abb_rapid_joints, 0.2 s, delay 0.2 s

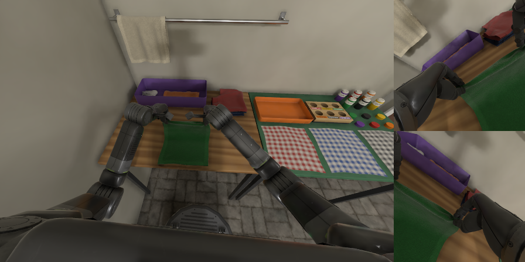R joints 38 9 -47 97 5 -79 46, 530 3 899, 15 10 -98, 98 8 16, 2, tips 16 35 125, 22 51 126, 6 53 126, -13 47 122, -28 49 109. L joints 20 18 -12 109 17 -77 16, 522 200 899, 15 -9 -98, -99 6 -16, 1, tips 15 -37 125, 21 -53 126, 4 -53 125, -13 -47 122, -27 -49 109. Torso joints 334. Base. Head 5 52. Camera 74 8 1418, 60 5 -80, 9 -100 0
T_ROB_R: MoveAbsJ [37.9,9.1,-46.5,97.1,5.0,-79.0,46.4], vmax, fine, tool0;
T_ROB_R: g_MoveTo 2.0;
T_ROB_R: Set_thumb [15.8,35.1,124.8];
T_ROB_R: Set_index [22.0,51.0,125.9];
T_ROB_R: Set_middle [6.2,53.2,126.2];
T_ROB_R: Set_ring [-12.6,46.9,122.1];
T_ROB_R: Set_little [-27.7,49.0,109.4];
T_ROB_L: MoveAbsJ [20.4,17.9,-11.9,108.6,16.6,-76.9,16.0], vmax, fine, tool0;
T_ROB_L: g_MoveTo 1.2;
T_ROB_L: Set_thumb [15.4,-36.9,125.4];
T_ROB_L: Set_index [20.7,-53.0,126.4];
T_ROB_L: Set_middle [4.4,-53.3,125.4];
T_ROB_L: Set_ring [-12.7,-47.3,121.8];
T_ROB_L: Set_little [-27.4,-48.6,109.2];
Set_torso [334.2];
Set_base [0.0,0.0,0.0];
Set_head [5.0,51.9];

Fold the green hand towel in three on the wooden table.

T_ROB_R: MoveAbsJ [33.2,12.7,-50.3,108.5,-3.3,-79.7,51.3], vmax, fine, tool0;
T_ROB_R: g_MoveTo 0.0;
T_ROB_R: Set_thumb [19.9,71.2,106.3];
T_ROB_R: Set_index [18.3,28.5,114.2];
T_ROB_R: Set_middle [4.8,41.9,120.4];
T_ROB_R: Set_ring [-12.6,46.7,122.0];
T_ROB_R: Set_little [-27.1,49.5,109.0];
T_ROB_L: MoveAbsJ [11.2,19.4,-9.6,119.9,14.2,-72.0,17.5], vmax, fine, tool0;
T_ROB_L: g_MoveTo 0.0;
T_ROB_L: Set_thumb [19.9,-76.4,105.1];
T_ROB_L: Set_index [19.2,-30.3,116.0];
T_ROB_L: Set_middle [4.9,-42.6,119.9];
T_ROB_L: Set_ring [-12.7,-47.2,121.8];
T_ROB_L: Set_little [-27.5,-49.5,109.1];
Set_base [0.1,0.0,0.0];
